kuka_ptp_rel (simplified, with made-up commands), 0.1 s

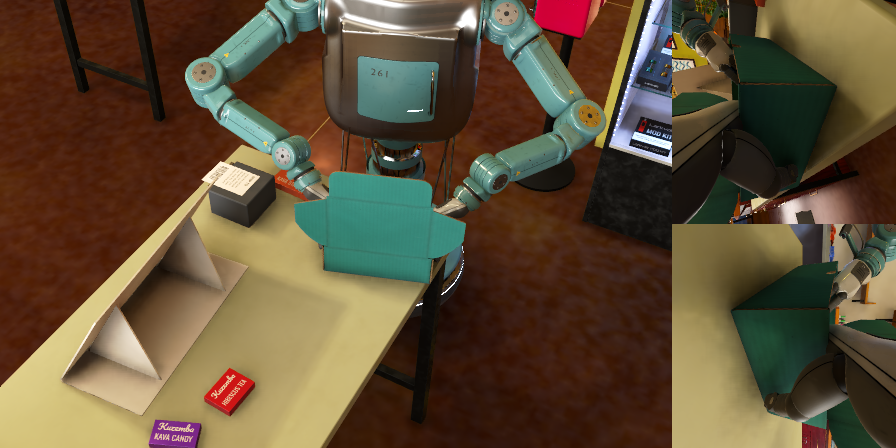R joints 78 44 -88 104 50 -30 -29, 581 -103 27, 65 -1 -76, 2 100 1, 18, tips 15 30 124, 21 63 125, 4 63 125. L joints 60 44 -63 102 60 -40 -53, 587 128 27, 65 0 -76, 0 100 0, 8, tips 13 -38 121, 21 -59 124, 3 -62 125. Torso joints 232. Base. Camera 1856 112 1385, -70 -11 -71, -15 99 -1

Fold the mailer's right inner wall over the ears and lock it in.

R: PTP_REL {A1 -0.02, A2 0.06, A3 0.03, A4 0.11, A5 -0.08, A6 -0.03, A7 0.06}
R: GRIP(17.9)
L: PTP_REL {A1 -0.02, A2 0.03, A3 0.02, A4 0.12, A5 -0.10, A6 -0.04, A7 0.11}
L: GRIP(0.0)
SET_base({forward -0.3, left 4.3, turn_left -0.59})
